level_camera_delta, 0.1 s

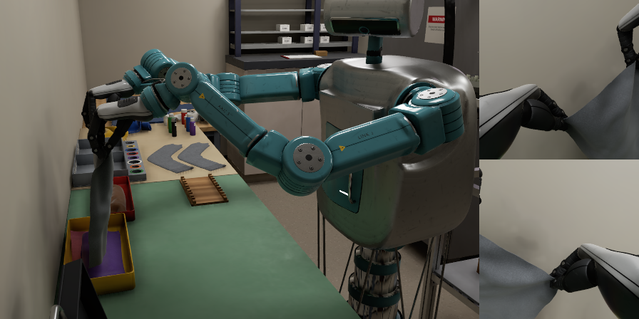R -354 277 1114, -30 92 -26, -89 -37 -26, 0, tips 15 43 125, 25 49 125, 4 48 126. L -280 275 922, -40 91 7, 89 37 25, 0, tips 12 -42 126, 21 -49 125, 4 -49 126. Base. Camera 589, 0 31 95, 100 0 0

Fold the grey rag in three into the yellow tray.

R482503497500500501500t502522491i495487494m501492495 L482503497500500501500t506474491i498514494m501508496 B500500500
